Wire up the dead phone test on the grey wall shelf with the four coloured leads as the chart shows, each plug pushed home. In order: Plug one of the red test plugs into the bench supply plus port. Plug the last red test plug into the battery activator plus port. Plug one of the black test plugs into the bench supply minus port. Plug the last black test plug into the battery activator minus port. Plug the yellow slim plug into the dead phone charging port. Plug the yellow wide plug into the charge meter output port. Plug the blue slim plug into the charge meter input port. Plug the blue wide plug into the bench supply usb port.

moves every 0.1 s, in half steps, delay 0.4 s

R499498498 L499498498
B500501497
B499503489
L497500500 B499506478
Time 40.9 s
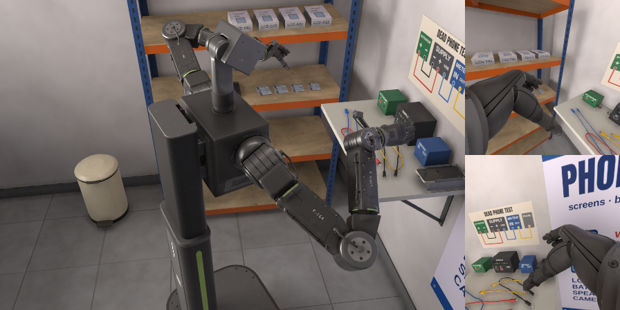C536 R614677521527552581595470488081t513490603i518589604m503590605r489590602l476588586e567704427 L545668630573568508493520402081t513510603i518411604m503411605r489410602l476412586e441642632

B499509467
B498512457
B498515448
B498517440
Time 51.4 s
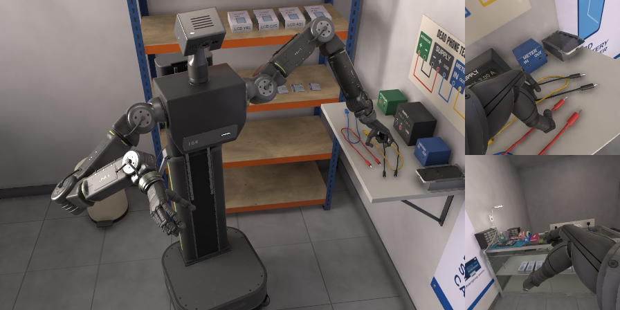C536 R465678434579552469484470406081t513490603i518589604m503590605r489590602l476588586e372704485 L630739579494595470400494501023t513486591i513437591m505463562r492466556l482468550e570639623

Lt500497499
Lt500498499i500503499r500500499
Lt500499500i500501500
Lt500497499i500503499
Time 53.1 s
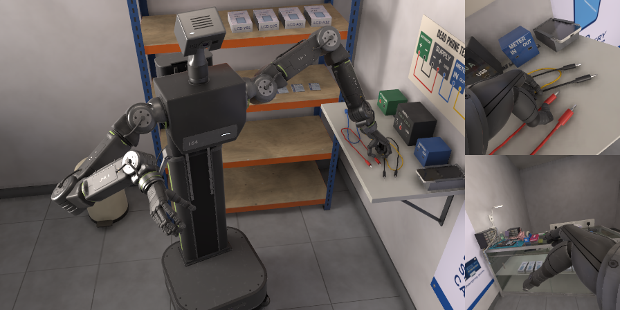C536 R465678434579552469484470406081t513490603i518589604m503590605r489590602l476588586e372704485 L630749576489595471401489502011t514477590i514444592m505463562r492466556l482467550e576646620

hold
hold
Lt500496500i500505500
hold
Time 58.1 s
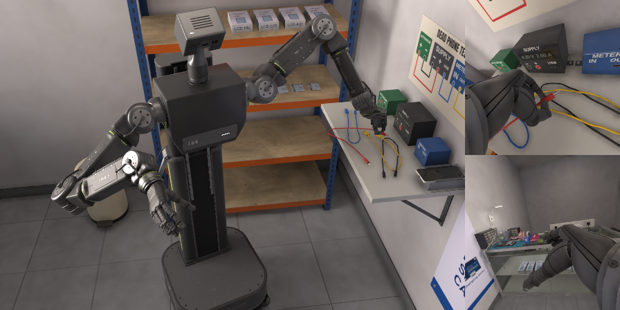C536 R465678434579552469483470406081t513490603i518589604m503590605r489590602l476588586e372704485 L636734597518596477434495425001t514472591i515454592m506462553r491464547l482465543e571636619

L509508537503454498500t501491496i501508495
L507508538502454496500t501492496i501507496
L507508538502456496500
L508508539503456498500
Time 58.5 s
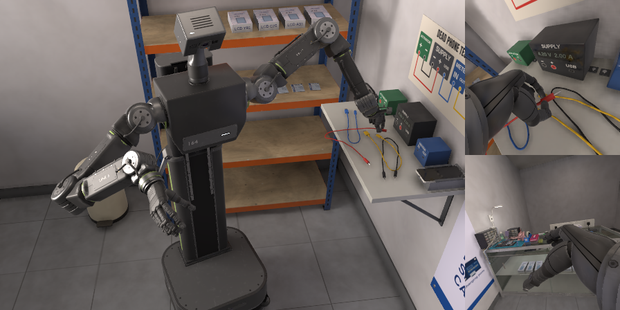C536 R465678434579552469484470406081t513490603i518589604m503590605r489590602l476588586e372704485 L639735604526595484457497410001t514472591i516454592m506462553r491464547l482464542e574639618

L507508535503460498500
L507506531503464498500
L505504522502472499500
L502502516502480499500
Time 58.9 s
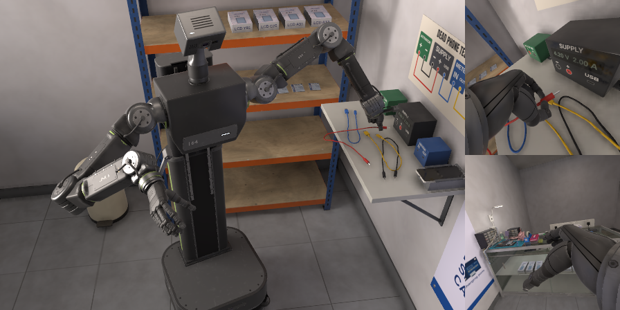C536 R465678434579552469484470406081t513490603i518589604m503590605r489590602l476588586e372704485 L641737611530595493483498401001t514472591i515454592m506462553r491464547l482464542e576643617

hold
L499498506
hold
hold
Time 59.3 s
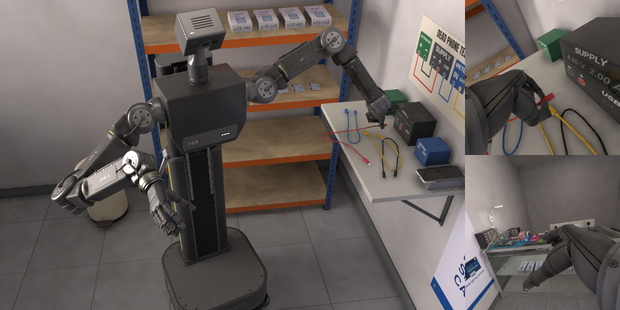C536 R465678434579552469484470406081t513490603i518589604m503590605r489590602l476588586e372704485 L642738617532595501505500400001t514472591i515454592m506462553r491464547l482464542e579647615

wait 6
L508510501500502503500
L518520501499504506500
L532526502498506507500
L539524504499504506500
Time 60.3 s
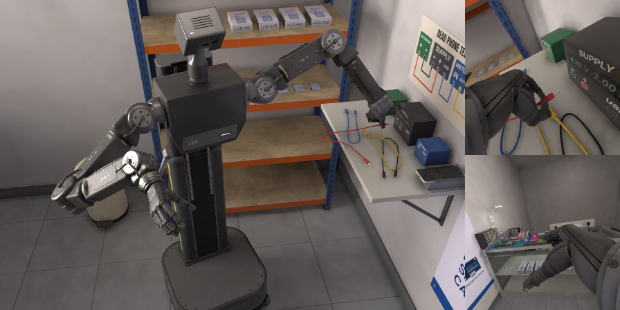C536 R465678434579552469483470406081t513490603i518589604m503590605r489590602l476588586e372704485 L643739618532595503510500400001t514472591i515454592m506462553r491464547l482464542e580648615

L537514504i502509495
L527506504501502502500t501490495i502510494
Lt501488494i502511493
L504498502t501492496i501508495
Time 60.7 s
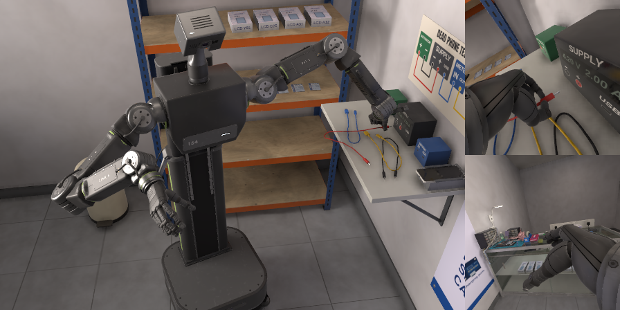C536 R465678434579552469484470406081t513490603i518589604m503590605r489590602l476588586e372704485 L647742618529596502508500400001t514472591i515454592m506462553r491464547l482464542e581651614

hold
hold
hold
L498498501
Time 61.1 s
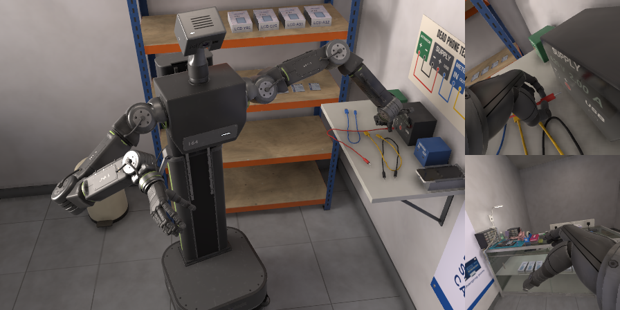C536 R465678434579552469484470406081t513490603i518589604m503590605r489590602l476588586e372704485 L651744618527596502507500400001t514472591i518454592m506462553r491464547l482464542e584656612

L500498503498496501500
L501498502497494502500
L503498500498492504500
L504498502498492504500
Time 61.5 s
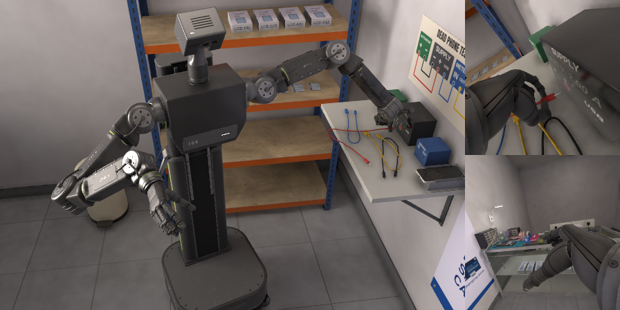C536 R465678434579552469483470406081t513490603i518589604m503590605r489590602l476588586e372704485 L651744618528596502506500400001t514472591i519454592m506462553r491464547l482464542e584656612

L504498502498490504500
L502500503498490504500
L501500502498490504500
L502498503498492504500
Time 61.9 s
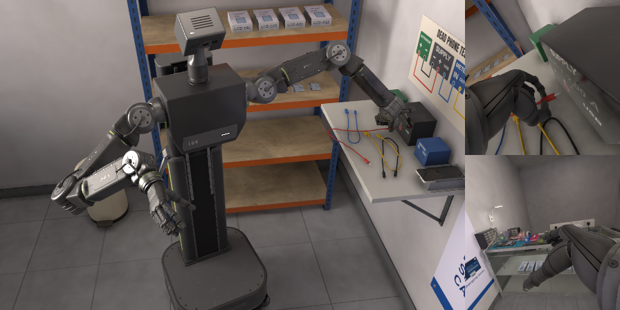C536 R465677434579552469483470406081t513490603i518589604m503590605r489590602l476588586e372704485 L652744618526597502510499400001t514472591i519454592m506462553r491464547l482464542e584658612

L504498502500492503500
L506498501500494503500
L508498501
L511498504
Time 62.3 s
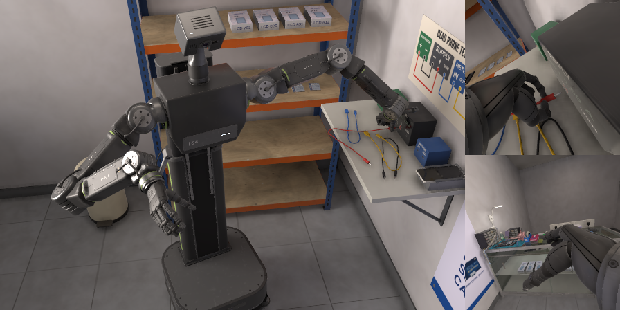C536 R465678434579552469483470406081t513490603i518589604m503590605r489590602l476588586e372704485 L653744619523597503516499401001t514472591i519454592m506462553r491464547l482464542e585660611

L511498504t502492496
L510498503
hold
Lt503491496i499509494
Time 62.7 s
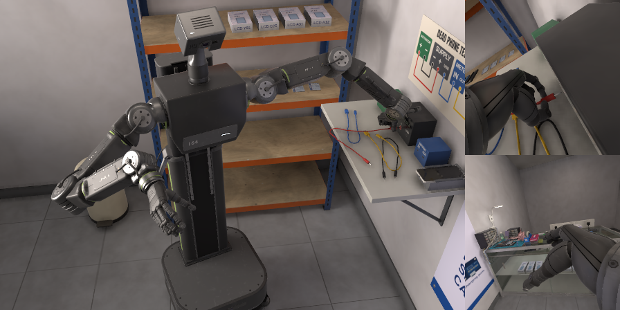C536 R465678434579552469483470406081t513490603i518589604m503590605r489590602l476588586e372704485 L654744619521598503519499402001t514472591i519454592m506462553r491464547l482464542e586663610

Lt503490495i499510493
Lt503488494i499511492
Lt504487493i500513491
Lt503491496i500509495
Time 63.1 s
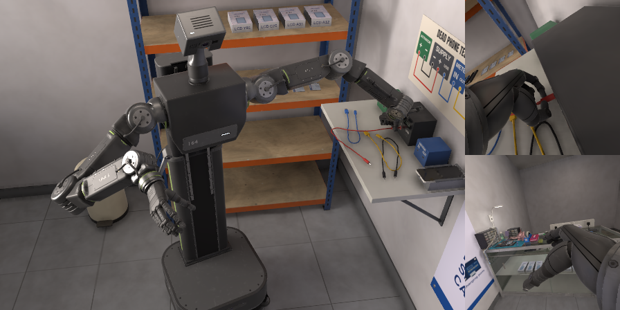C536 R465677434579552469483470406081t513490603i518589604m503590605r489590602l476588586e372704485 L656744619521598503519499402001t514472591i519454592m506462553r491464547l482464542e586665609

Lt503492496i500507495
Lt503491495i501509494
Lt503489494i500511493
Lt503490495i501509494
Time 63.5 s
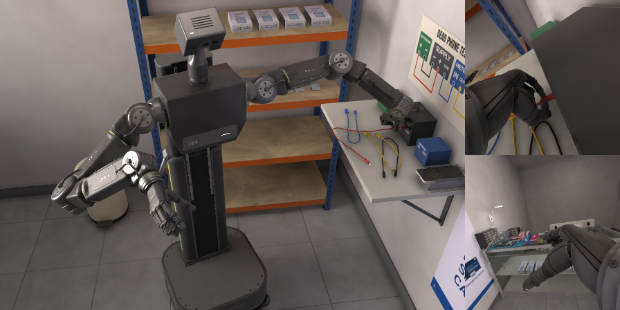C536 R465678434579552469483470406081t513490603i518589604m503590605r489590602l476588586e372704485 L656744619521598503519499402001t514472591i516454592m506462553r491464547l482464542e586665609

Lt503489495i502510494
Lt503487494i502511493
Lt503481489i503517488l500501501
Lt505475482i506522481
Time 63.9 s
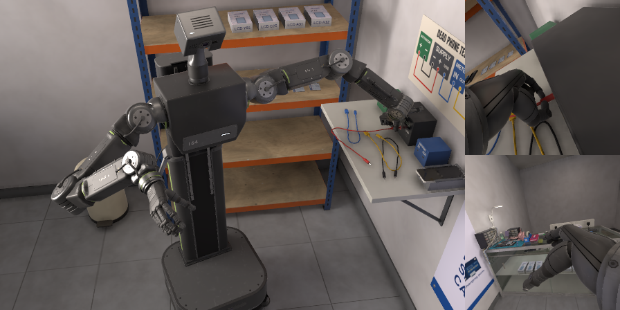C536 R465678434579552469483470406081t513490603i518589604m503590605r489590602l476588586e372704485 L656744619521598503519499402002t515472591i516454592m506462553r491464547l482464542e586665609

L501498502500498500500
L507498499500492500500t505474481i506523479
L511500501500488500500
L514500502500486500500
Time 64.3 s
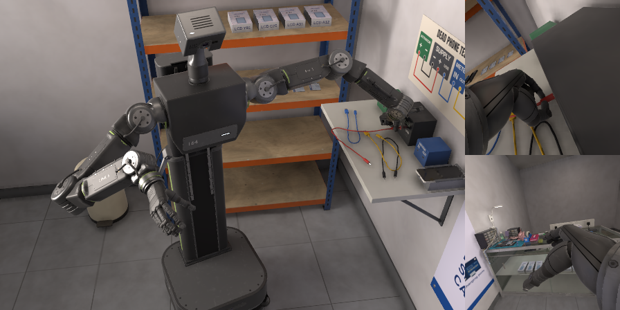C536 R465678434579552469483470406081t513490603i518589604m503590605r489590602l476588586e372704485 L656744619521598503519499402001t515472591i516454593m506462553r491464547l481465543e586665609

L514502502500486500500
L517500502500486500500
L518502503500490500500
L521502504t507476483
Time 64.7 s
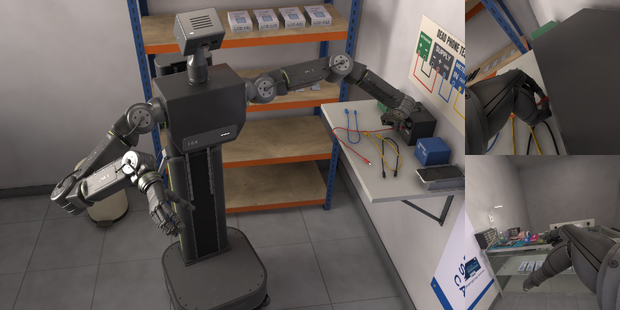C536 R465678434579552469483470406081t513490603i518589604m503590605r489590602l476588586e372704485 L657744618521598504523499403001t515472591i515454593m506462553r491464547l481465543e587667608

Lt507476483
L509502505499504498500
L501500504499508498500
L494500505500510500500
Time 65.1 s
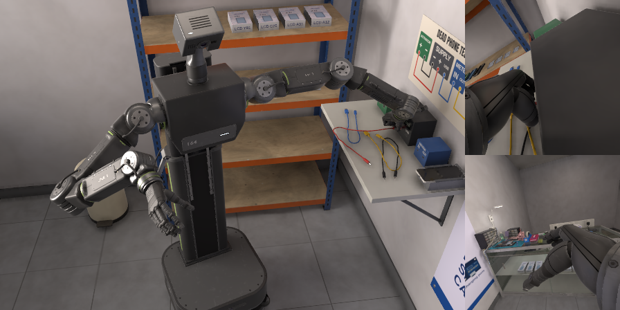C536 R464678434580552469483470406081t513490603i518589604m503590605r489590602l476588586e372704485 L658744618520598505530499405000t511470590i515453593m506462553r491464547l481465543e588672605

L492500503500508500500
hold
hold
Lt507478485i506523481l500499499
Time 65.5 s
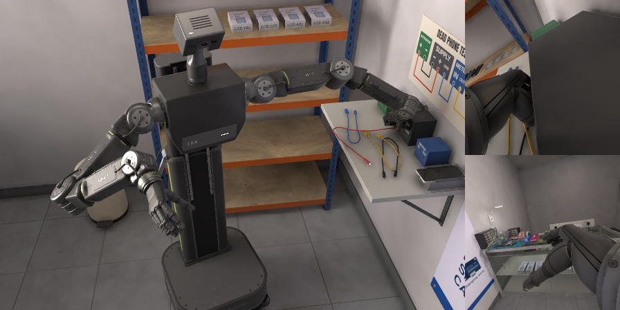C536 R465678434580552469483470406081t513490603i518589604m503590605r489590602l476588586e372704485 L659744619522598505528499404000t510469590i515453593m506462553r491464547l481465543e588672605

Lt505482488i504519485m500499499r500499499
Lt504486492i503515490
Lt504488493i503513491
hold
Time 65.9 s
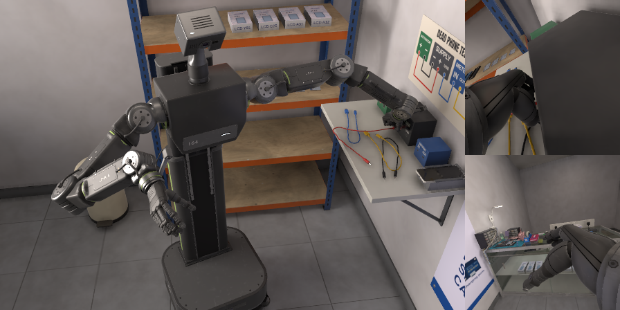C536 R465678434579552469483470406081t513490603i518589604m503590605r489590602l476588586e372704485 L659744619522598504525499403000t511470590i515453593m506462553r491464547l481465543e588669606

Lt503490495i502510494
Lt501496498i501504498
Lt500500501i500499500
Lt500501500
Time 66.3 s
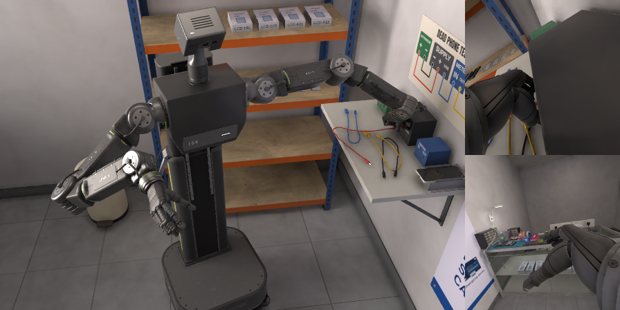C536 R465678434579552469483470406081t513490603i518589604m503590605r489590602l476588586e372704485 L659744619522598504525499403000t511471590i515454593m506461552r491463546l481464542e588669606

Lt500502500i500498500
Lt500503500i500498500
Lt501506500i500493499m500501502r500501501l500500501
Lt502508501i499489499m500501505r500502504l501502504
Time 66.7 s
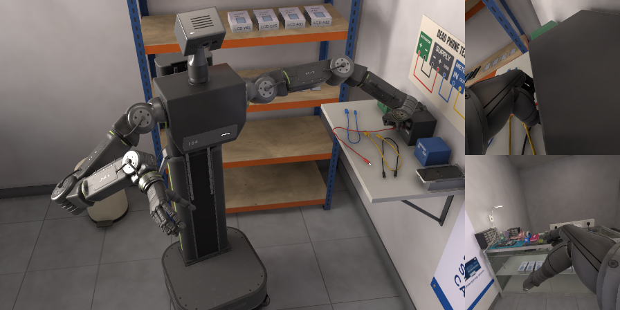C536 R465677434579552469483470406081t513490603i518589604m503590605r489590602l476588586e372704485 L659744619522598504525499403002t511471591i515453593m506461552r491463546l481464542e588669606

Lt502505500i499492499m500503507r500502506l501502505
Lt502502500i499496499m500501507r500501504l501503504
Lm500500506r500502503l501501503
Lr500502503l501501503
